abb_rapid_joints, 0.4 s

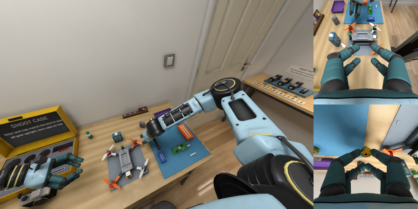R joints 93 40 -125 115 49 -54 -3, 468 -135 878, 40 5 -91, -12 99 0, 17, tips 19 -16 131, 19 17 131, -19 5 127, -19 -6 127. L joints 57 81 -75 113 132 -56 8, 392 193 992, -1 -79 -61, -100 2 0, 26, tips 19 21 131, 19 -21 131, -19 -21 131, -19 21 131. Torso joints 755. Base. Camera 129 -35 1463, 67 -32 -67, -42 -91 0
T_ROB_R: MoveAbsJ [93.4,39.9,-125.1,115.1,49.1,-54.3,-3.2], vmax, fine, tool0;
T_ROB_R: g_MoveTo 17.3;
T_ROB_R: Set_thumb [18.6,-16.4,130.8];
T_ROB_R: Set_index [18.6,17.2,131.2];
T_ROB_R: Set_middle [-18.6,5.2,127.3];
T_ROB_R: Set_ring [-18.6,-6.5,127.2];
T_ROB_L: MoveAbsJ [56.8,80.9,-75.3,113.1,131.7,-55.9,7.8], vmax, fine, tool0;
T_ROB_L: g_MoveTo 25.5;
T_ROB_L: Set_thumb [18.6,20.8,131.2];
T_ROB_L: Set_index [18.6,-20.9,131.1];
T_ROB_L: Set_middle [-18.6,-21.1,131.1];
T_ROB_L: Set_ring [-18.6,20.8,131.0];
Set_torso [755.2];
Set_base [0.0,0.0,0.0];

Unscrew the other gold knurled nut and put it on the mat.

T_ROB_R: MoveAbsJ [86.5,41.7,-125.1,111.4,42.1,-54.6,3.7], vmax, fine, tool0;
T_ROB_R: g_MoveTo 2.8;
T_ROB_R: Set_thumb [18.6,-3.7,126.2];
T_ROB_R: Set_index [18.6,-3.7,122.3];
T_ROB_R: Set_middle [-18.6,-3.0,122.9];
T_ROB_R: Set_ring [-18.6,1.4,123.1];
T_ROB_L: MoveAbsJ [56.3,80.8,-74.9,113.0,131.5,-55.9,7.8], vmax, fine, tool0;
T_ROB_L: Set_thumb [18.6,21.0,131.3];
T_ROB_L: Set_index [18.6,-20.6,131.4];
T_ROB_L: Set_middle [-18.6,-20.8,131.5];
T_ROB_L: Set_ring [-18.6,21.4,131.2];
Set_base [-0.1,0.1,0.0];
